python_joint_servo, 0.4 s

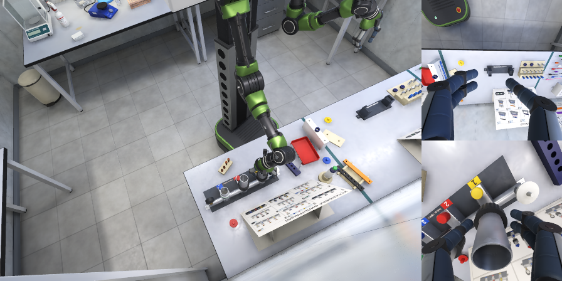R joints 21 23 55 -35 -95 -62, 516 -451 111, 3 1 -100, 73 69 3, 65, tips 0 -42 146, 12 40 147, -12 40 147. L joints 5 -3 135 -38 -98 -129, 448 323 386, 19 6 -98, 34 93 12, 48, tips 0 33 145, 12 -32 147, -12 -32 146. Torso joints 831. Base. Camera 717 -824 1218, -42 25 -87, 66 74 -10
right.servo_j([0.365, 0.408, 0.957, -0.603, -1.659, -1.080])
right.gripper.move(0.065)
right.move_thumb(0.000, -0.042, 0.146)
right.move_index(0.012, 0.040, 0.147)
right.move_middle(-0.012, 0.040, 0.147)
left.servo_j([0.082, -0.052, 2.354, -0.660, -1.704, -2.254])
left.gripper.move(0.048)
left.move_thumb(0.000, 0.033, 0.145)
left.move_index(0.012, -0.032, 0.147)
left.move_middle(-0.012, -0.032, 0.146)
torso.move(0.831)
base.move(0.000, 0.000, 0.000)

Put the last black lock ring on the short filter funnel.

right.servo_j([0.354, 0.303, 1.117, -0.688, -1.434, -1.468])
right.move_index(0.012, 0.041, 0.147)
right.move_middle(-0.012, 0.041, 0.147)
left.servo_j([0.082, -0.051, 2.352, -0.660, -1.704, -2.253])
left.move_thumb(0.000, 0.034, 0.145)
left.move_middle(-0.012, -0.033, 0.146)
